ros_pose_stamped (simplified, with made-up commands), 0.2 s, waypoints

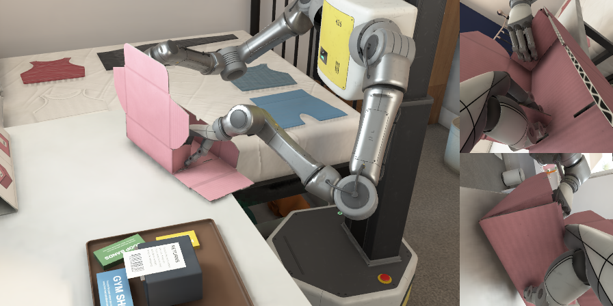R 699 -59 824, 54 45 -71, -45 87 20, 20, tips 16 33 134, 25 69 135, 7 69 135, -11 68 132. L 601 147 805, 47 5 -88, -57 78 -26, 0, tips 18 -47 132, 26 -60 136, 7 -60 136, -11 -62 131. Base. Camera 779 1400 1578, -20 -84 -51, -97 23 1
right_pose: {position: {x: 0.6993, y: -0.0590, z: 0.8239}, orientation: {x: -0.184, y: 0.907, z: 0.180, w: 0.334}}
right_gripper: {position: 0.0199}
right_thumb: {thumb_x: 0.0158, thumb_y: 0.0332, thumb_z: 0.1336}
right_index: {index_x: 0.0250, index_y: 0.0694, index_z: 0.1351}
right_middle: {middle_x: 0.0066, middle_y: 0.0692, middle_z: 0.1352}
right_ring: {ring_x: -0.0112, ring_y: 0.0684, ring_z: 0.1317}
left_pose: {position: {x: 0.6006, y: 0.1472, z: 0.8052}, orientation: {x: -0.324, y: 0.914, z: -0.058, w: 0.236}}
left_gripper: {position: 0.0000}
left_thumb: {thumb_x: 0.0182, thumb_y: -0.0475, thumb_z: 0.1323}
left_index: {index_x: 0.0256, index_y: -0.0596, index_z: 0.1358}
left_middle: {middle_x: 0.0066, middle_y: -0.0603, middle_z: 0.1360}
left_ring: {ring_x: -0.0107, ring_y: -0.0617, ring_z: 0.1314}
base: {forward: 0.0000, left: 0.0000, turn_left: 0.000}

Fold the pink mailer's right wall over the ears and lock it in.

right_pose: {position: {x: 0.6965, y: -0.0562, z: 0.8071}, orientation: {x: -0.197, y: 0.906, z: 0.159, w: 0.340}}
right_gripper: {position: 0.0059}
right_thumb: {thumb_x: 0.0148, thumb_y: 0.0455, thumb_z: 0.1304}
right_index: {index_x: 0.0247, index_y: 0.0660, index_z: 0.1341}
right_middle: {middle_x: 0.0066, middle_y: 0.0653, middle_z: 0.1331}
right_ring: {ring_x: -0.0112, ring_y: 0.0648, ring_z: 0.1305}
left_pose: {position: {x: 0.6005, y: 0.1482, z: 0.8011}, orientation: {x: -0.325, y: 0.916, z: -0.058, w: 0.230}}
left_gripper: {position: 0.0010}
left_thumb: {thumb_x: 0.0272, thumb_y: -0.0766, thumb_z: 0.1163}
left_index: {index_x: 0.0209, index_y: -0.0400, index_z: 0.1269}
left_middle: {middle_x: 0.0055, middle_y: -0.0493, middle_z: 0.1305}
left_ring: {ring_x: -0.0106, ring_y: -0.0571, ring_z: 0.1301}
base: {forward: -0.0003, left: -0.0003, turn_left: 0.001}
